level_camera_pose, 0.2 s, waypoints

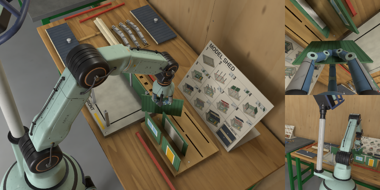R 91 1084 757, 0 100 3, -76 -2 66, 0, tips 0 -8 145, 6 2 145, -10 6 147. Base. Camera 1218, 0 81 59, 100 0 0
R523771439500600503424498566000t500500500i500500500m500500500 B500500500

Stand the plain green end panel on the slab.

R516771439500600503416498554013t500517490i479493486m525484481
